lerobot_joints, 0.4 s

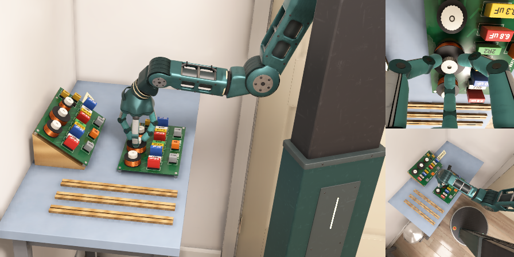R joints -71 12 84 -23 -63 -143, 257 394 52, 0 0 -100, -79 -62 0, 28, tips 0 -22 152, 20 11 152, -20 11 153. Torso joints 830. Base. Camera -1089 795 949, 79 -33 -52, -35 -93 7
{"j1.pos": -70.8, "j2.pos": 12.4, "j3.pos": 84.2, "j4.pos": -22.9, "j5.pos": -63.4, "j6.pos": -143.0, "grip.pos": 19, "thumb_x.pos": 0.0, "thumb_y.pos": -22.3, "thumb_z.pos": 152.1, "index_x.pos": 19.5, "index_y.pos": 11.3, "index_z.pos": 152.2, "middle_x.pos": -19.6, "middle_y.pos": 11.3, "middle_z.pos": 152.5, "t1.pos": 829.6, "forward.pos": 0.0, "left.pos": 0.0, "turn_left.pos": 0.0}

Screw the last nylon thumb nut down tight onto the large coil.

{"j1.pos": -69.6, "j2.pos": 11.8, "j3.pos": 84.9, "j4.pos": -18.0, "j5.pos": -60.8, "j6.pos": -151.4, "grip.pos": 5, "thumb_x.pos": 0.0, "thumb_y.pos": -17.8, "thumb_z.pos": 151.3, "index_x.pos": 14.3, "index_y.pos": 8.0, "index_z.pos": 150.4, "middle_x.pos": -13.3, "middle_y.pos": 8.0, "middle_z.pos": 150.8, "t1.pos": 829.6, "forward.pos": 0.0, "left.pos": 0.0, "turn_left.pos": 0.0}
